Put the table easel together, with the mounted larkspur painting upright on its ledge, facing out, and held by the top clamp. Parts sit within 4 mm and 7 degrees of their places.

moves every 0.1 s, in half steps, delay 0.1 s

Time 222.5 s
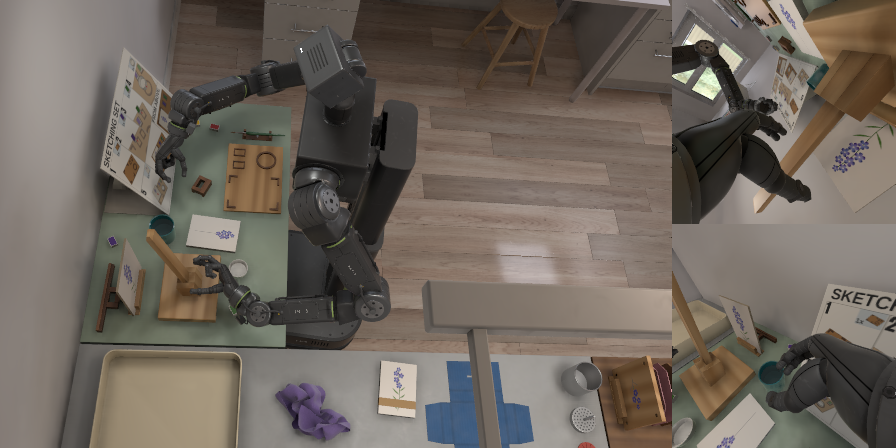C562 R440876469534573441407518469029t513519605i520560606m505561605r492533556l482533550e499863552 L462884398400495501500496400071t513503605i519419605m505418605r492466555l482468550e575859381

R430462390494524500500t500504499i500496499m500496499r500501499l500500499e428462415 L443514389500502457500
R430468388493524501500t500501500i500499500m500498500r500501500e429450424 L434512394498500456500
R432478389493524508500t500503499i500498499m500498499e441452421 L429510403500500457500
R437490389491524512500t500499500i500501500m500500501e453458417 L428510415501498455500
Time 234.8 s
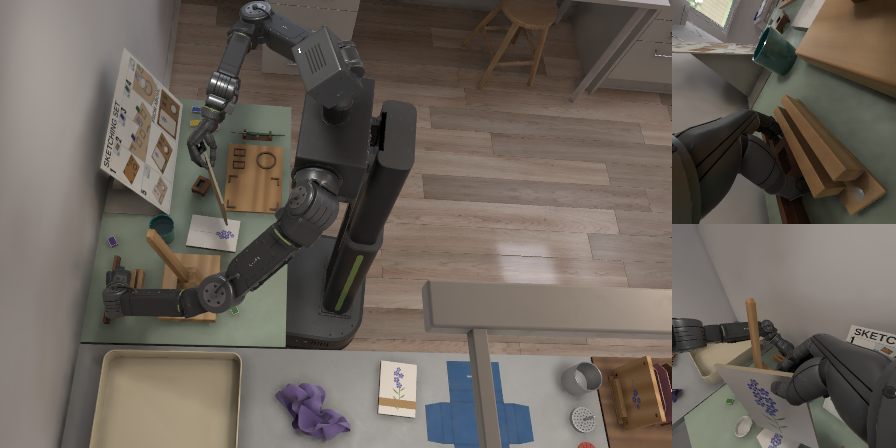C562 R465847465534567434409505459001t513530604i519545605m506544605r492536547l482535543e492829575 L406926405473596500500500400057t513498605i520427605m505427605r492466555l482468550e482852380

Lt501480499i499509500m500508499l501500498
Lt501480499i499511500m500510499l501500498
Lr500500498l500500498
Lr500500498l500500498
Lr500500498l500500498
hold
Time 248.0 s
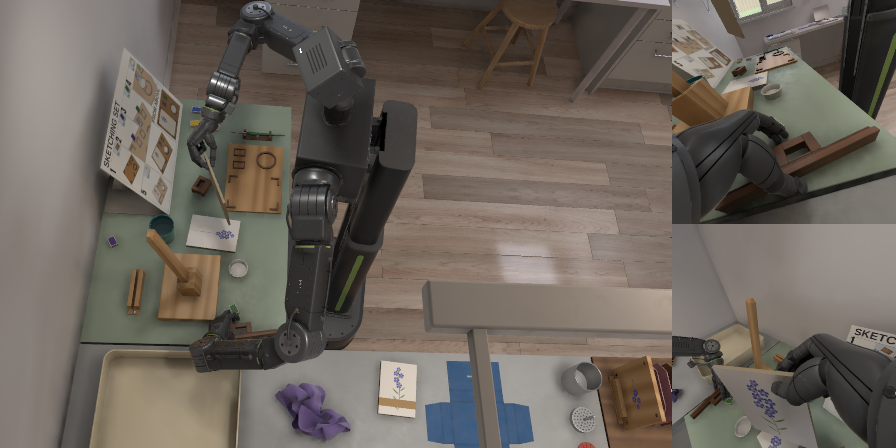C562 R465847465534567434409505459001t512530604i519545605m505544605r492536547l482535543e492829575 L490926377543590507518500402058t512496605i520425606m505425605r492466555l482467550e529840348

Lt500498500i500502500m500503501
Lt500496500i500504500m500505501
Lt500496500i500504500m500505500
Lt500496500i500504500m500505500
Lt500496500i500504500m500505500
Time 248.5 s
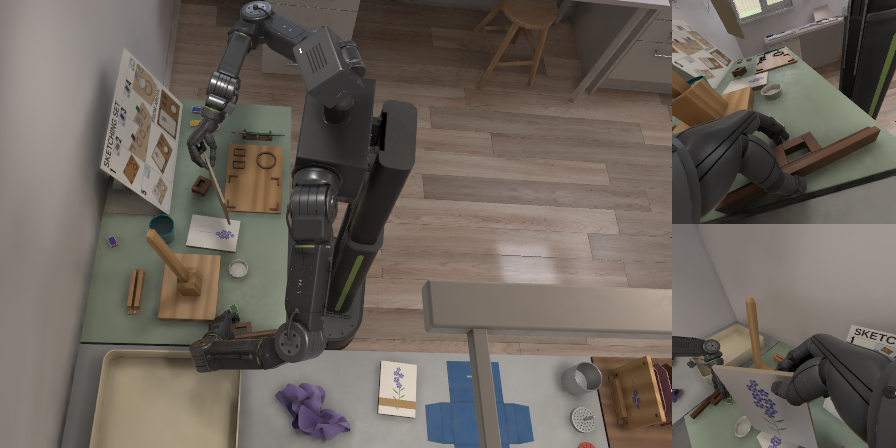C562 R465847465534567434409505459001t512530604i519545605m505544605r492536547l482535543e492829575 L490926377543590508518500402052t513493605i520429606m506427605r492466555l482467550e529840348

Lt500496500i500505500m499505500
Lt500496500i500505500m499505500
Lt500496500i500505500m499505500
Lt500501500i500500499m499505500
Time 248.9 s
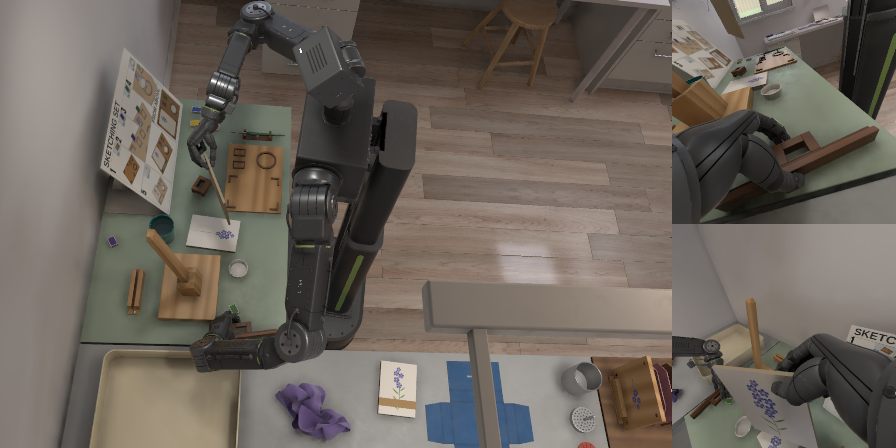C562 R465847465534567434409505459001t512530604i519545605m505544605r492536547l482535543e492829575 L490926377543590508518500402044t513489605i520434606m506430605r492466555l482467550e529840348

hold
Lm500505500
hold
Li500500501m500505501
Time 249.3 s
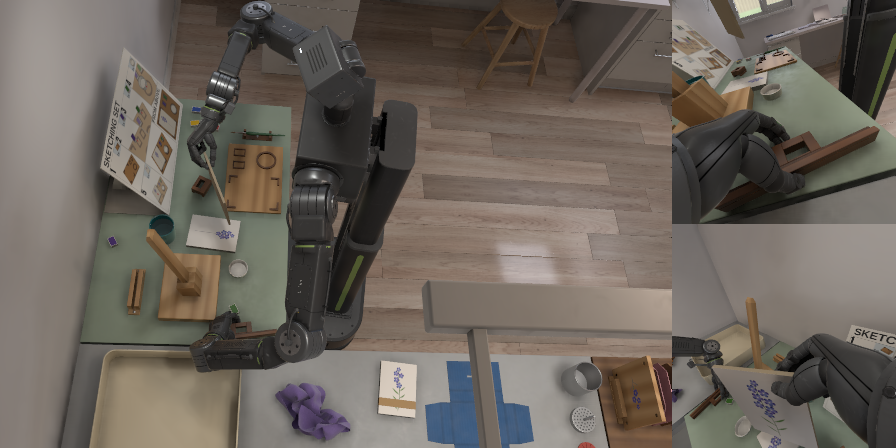C562 R465847465534567434409505459001t512530604i519545605m505544605r492536547l482535543e492829575 L490926377543590508518500402044t512491605i520433605m506433605r492466555l482467550e529840348

Lm499500500
Lt500492499i500503500m499503499l501500499
Lt501485498i499507499m499506498r500500498l501500498
Lt501481497i499509499m499509498
Lm499509498r500500497l501500498
Lt501482497i499510498m499511498l501500498
Lr500500498
Lr500500498l500500498
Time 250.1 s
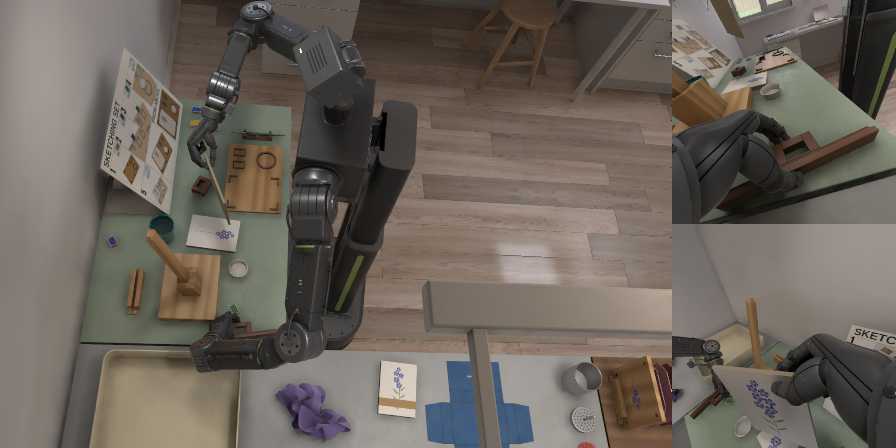C562 R465847465534567434409505459001t512530604i519545605m505544605r492536547l482535543e492829575 L490926377543590507518500402040t512488604i520435605m505435605r492466552l483467547e529840348

Li499509499r500500498l500500498
R501498503 L500500500
R499498504 L495500502r500500498l500500498 B499500501
R493498508 L486500503498502499500 B496500504
R487498512500502500500 L475500507500504500500 B493499507
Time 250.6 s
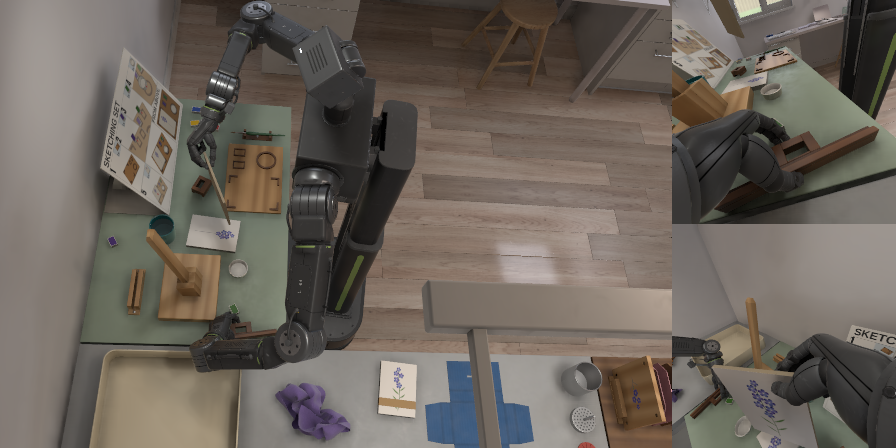C562 R465847465534567434409506459001t512530604i519545605m505544605r492536547l482535543e492829575 L490926377543590507518500402040t512488604i519435605m505435605r492467549l482467545e529841348

R483498515500504500500 L468500511500506500500 B491499510
R479498520500506500500 L462500515500506500500r500499499l500499499 B489499512
R472498521499508502500 L453500516498506499500 B487499513
R469498524499508502500 L448502518498506499500 B485499514
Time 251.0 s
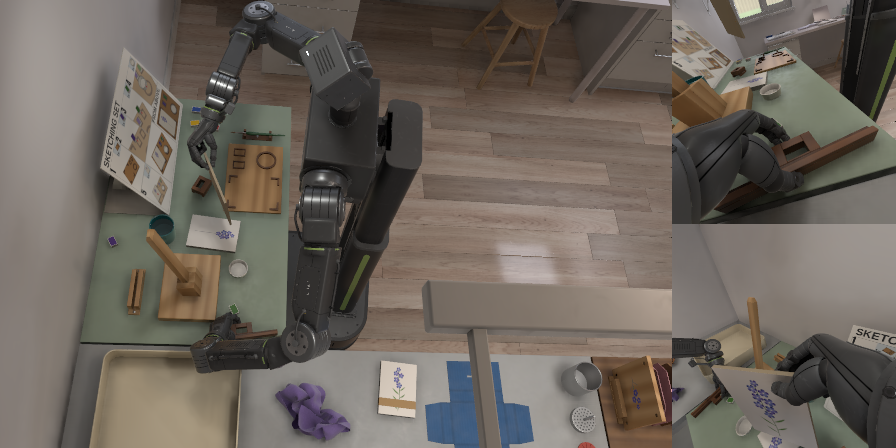C562 R466847465535567435409506458001t512530604i519545605m505544605r492536547l482535543e494828575 L490926377543590508518500402040t512488604i519435605m505435605r492466548l482466544e533845350

R468500526500508500500 L445500519497508501500 B485499515
R468500526500508500500 L445500519497508501500r499499499l500499499e444520521 B486498515
R467500523500506500500 L445502519e439508517 B487498515
R470498522498506499500 L448500518500506500500e439500512 B487499513
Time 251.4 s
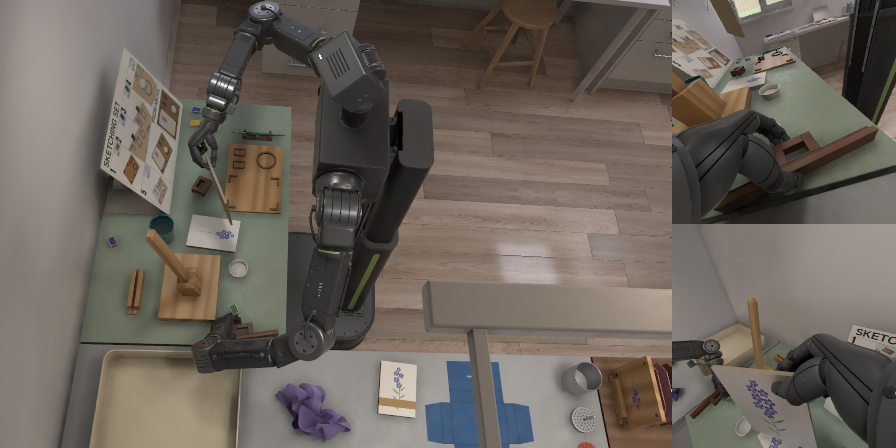C562 R466847464534567435409505458001t512530604i519545605m505544605r492536547l482535543e497827574 L491926376543590507518499402040t512488604i519435605m505435604r492465547l482465543e537850353

R473498519500506500500 L455500516500506500500e446498511 B489499511
R479498515500506500500 L465500512e458498509 B491499509
R484498513t500512496i499492497 L473500509e469498507 B494500507
R490500509 L484500507499502502500
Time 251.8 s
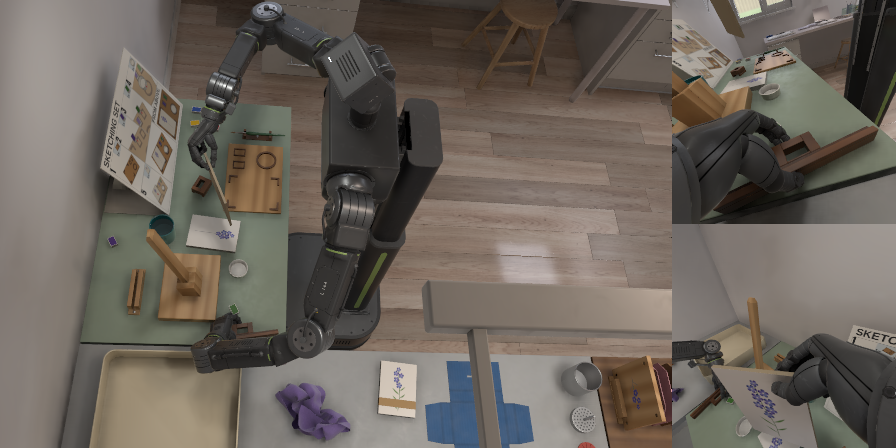C562 R466847464534567434409505458001t512530604i519545605m505544605r492536547l482535543e499826573 L491926377543590508518500402040t512488604i519435605m505436604r491465547l482465542e536850354

L492500503
Rt501513496i499494498
hold
hold
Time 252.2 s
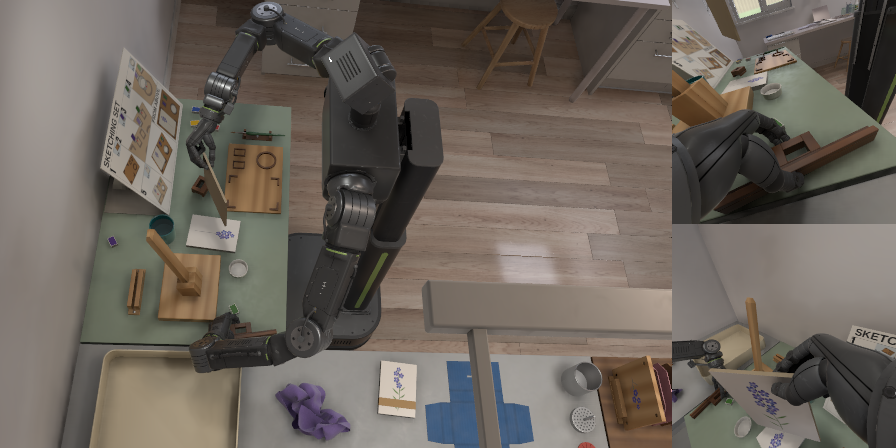C562 R465847465534567434409505458001t512530604i520543605m505544605r492536547l482535543e500826573 L489926377543590507517500402040t513488604i519435605m505436605r491465547l482465542e535849354

hold
L502490501
L500478500
L497456501t500484498i500507499m500508499r500499500e500466478
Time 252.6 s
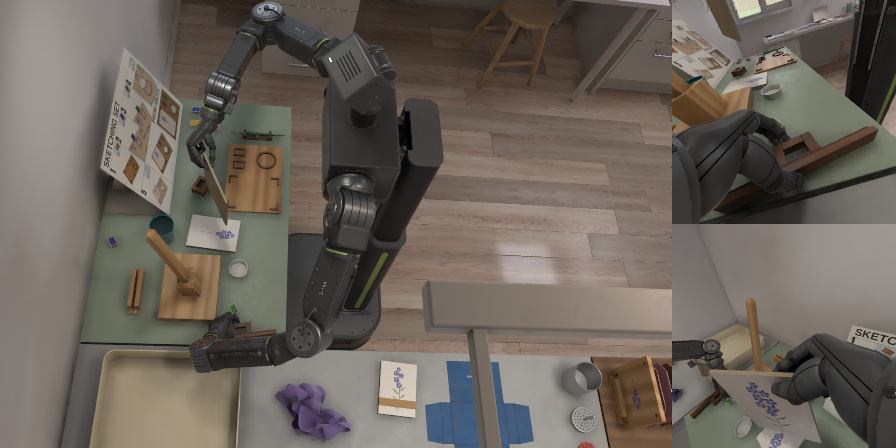C562 R465847465534567434409505458001t512530604i520543605m505544605r492536547l482535543e500826573 L489925377543590507517500402040t512488604i519435605m505435605r491465547l482465542e535849354

L494438504500496500500t499487498i500506499m500506499e497448469
L488418508503490499500e495430464
Rt502514495 L482402512503480497500t501485498i500507499m500508498e501428464
L474390517505472493500t502483497i500508499e506434470
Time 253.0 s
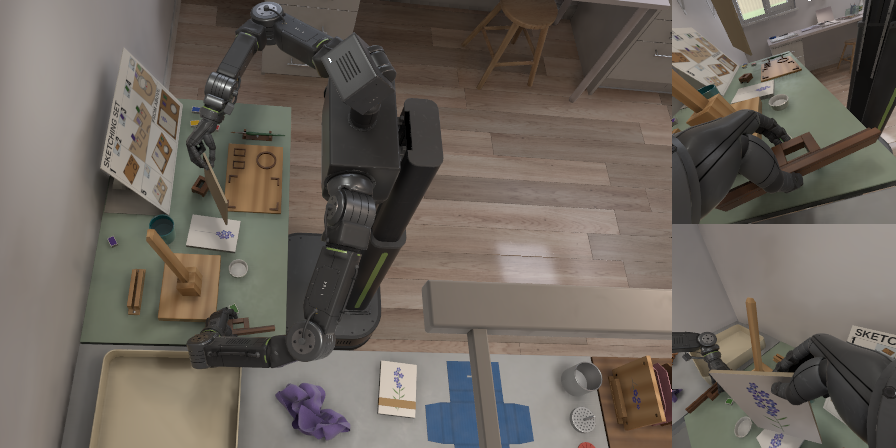C562 R465847464534567434409505458001t512530604i521544605m505544605r492536547l482535543e500826573 L487914377542590509521500402041t511489604i520435605m505435605r491464547l482465542e535841349

L465382523505464493500t502481497m500509498
L459378527507460494500
L457376528507456494500i499509499
L455376527507456494500
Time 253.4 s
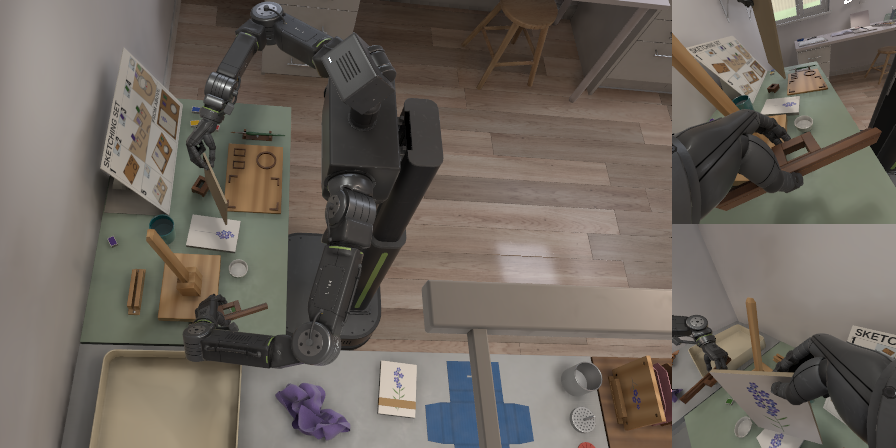C562 R465847464534567434409505458001t512530604i521544605m505544605r492536547l482535543e500826573 L481893382542588520541501409040t511488604i520435605m506435605r491464547l482465542e537829344

L453376526505456493500
L454376525504458495500
L454376525504458495500
L452376524501458496500
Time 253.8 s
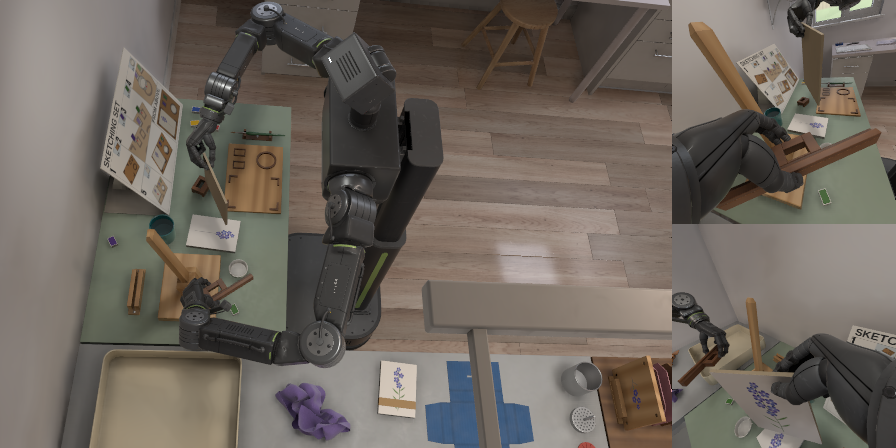C562 R465847464534567434409505458001t512530604i521544605m505544605r492536547l482535543e500826573 L472871386538586533564501423040t511488604i520436606m506435605r491464547l482465542e540821341

L450376523501458496500
L447378524501458496500t503481497m499510498
L445380525500458496500
Rt503514495i498493497 L441382524498458495500
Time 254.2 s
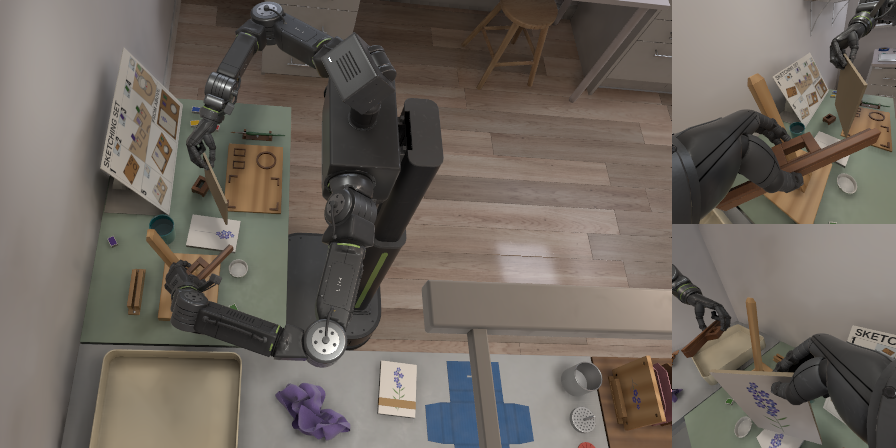C562 R465847464534567434409505458001t512530604i521544605m505544605r492536547l482535543e500826573 L462850390531585542581499442040t512488604i520436606m505435605r491464547l482465542e540816340

L440386526495458496500
L438392527494456493500e434500519
L436402531494456493500e424488524
L435420532491456490500e420478528
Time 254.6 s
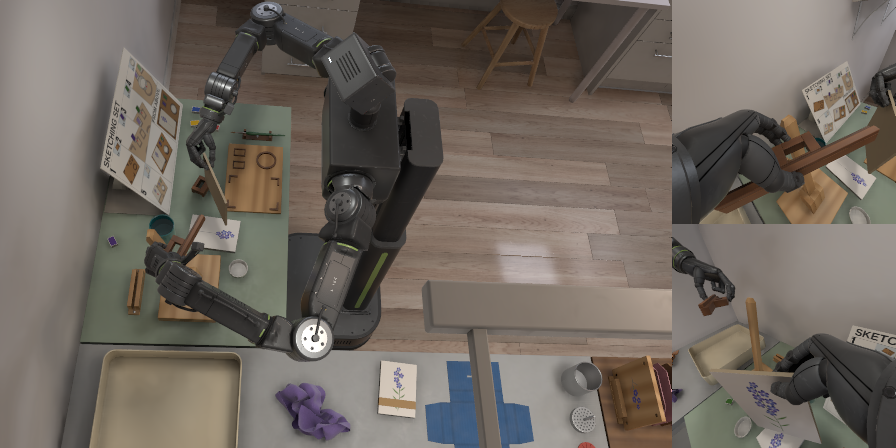C562 R465847464534567434409505458001t513530604i521543605m505544605r492536547l482535543e500826573 L451830395523586546593494465040t513489604i520435606m505435605r491464547l482465542e531817342

L436442537490458487500e421466531
L443472540488462487500e429468532
L452502539487468484500e441474530
L466526532488476487500e461482521
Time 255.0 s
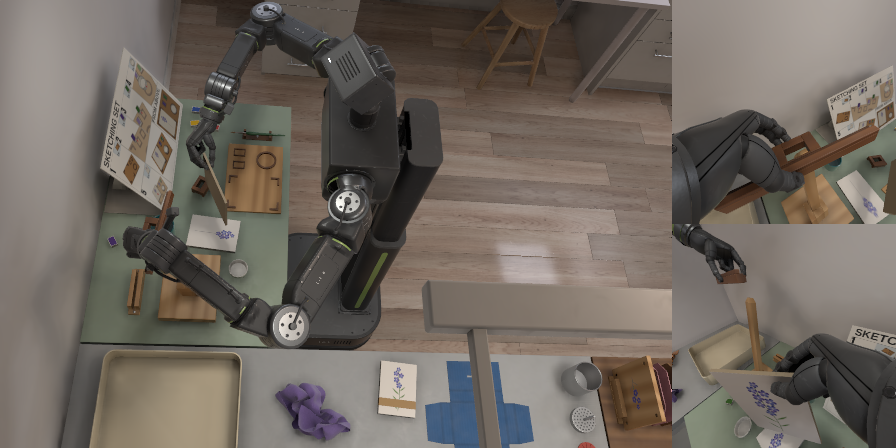C562 R465847465534567434409505458001t513530604i521543605m505544605r492536547l482535543e500826573 L439821401518587546598485489040t513488604i520435606m505435605r491464547l482465542e518812347

L480540524492484488500e478486513
L494538515496490494500e491494505
L502528505e500498500
Le503496497
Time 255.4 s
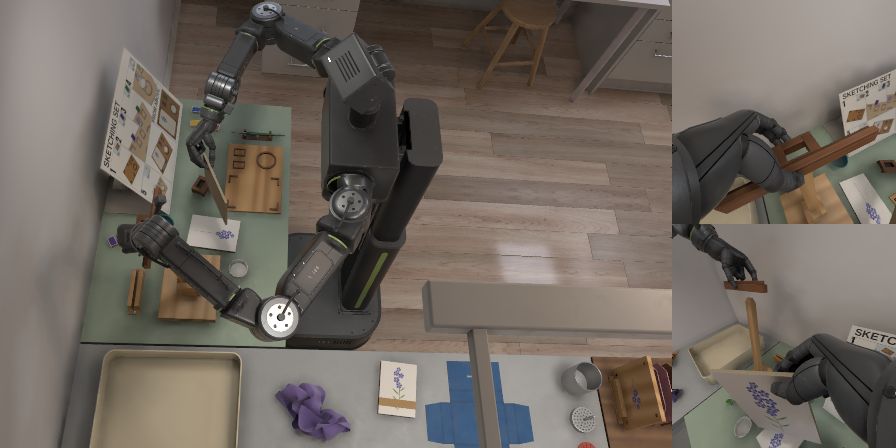C562 R465847465534567434409505458001t513530604i521543605m505544605r492536547l482535543e500826573 L435827405520588544598478500040t513488604i520435606m505435605r491464547l482465542e513809350

Lt500486498i499506499m500506498
hold
hold
hold
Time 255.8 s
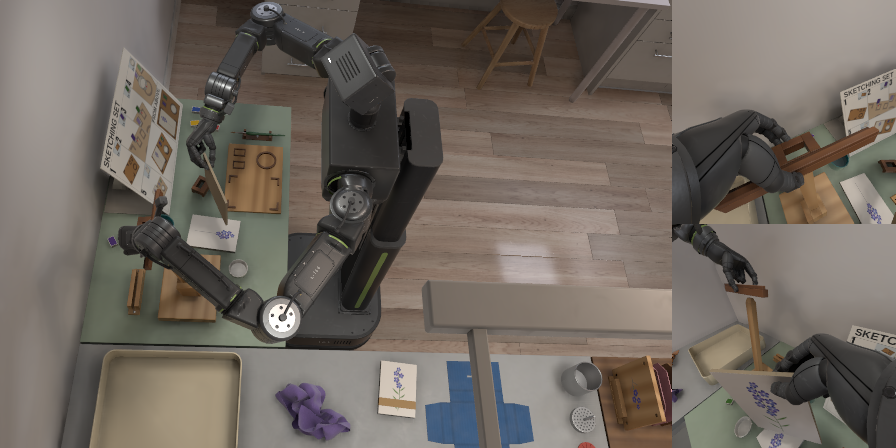C562 R465847465534567434409505458001t513530604i521543605m505544605r492536547l482535543e500826573 L436829404519588544598478500040t512488604i520435606m505435605r491464547l482465542e513809350

L503502503
L503506503
L506512502500498500500e503494497
L506518502e506494496
L508522501
